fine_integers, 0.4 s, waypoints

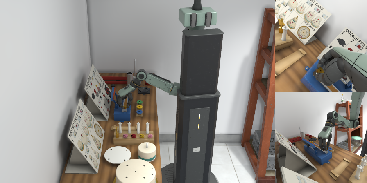R 147 461 107, 0 0 -100, -3 100 0, 17, tips 20 38 148, 31 73 150, 8 75 150, -13 52 67. Base. Camera -1984 664 1388, 87 -12 -48, -14 -99 0
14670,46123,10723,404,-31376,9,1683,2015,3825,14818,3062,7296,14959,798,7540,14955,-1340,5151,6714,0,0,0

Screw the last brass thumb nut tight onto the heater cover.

14719,46187,10732,387,-31369,-29,228,2110,5413,14320,2940,6546,14707,755,6596,14569,-1338,5154,6706,5,0,-5
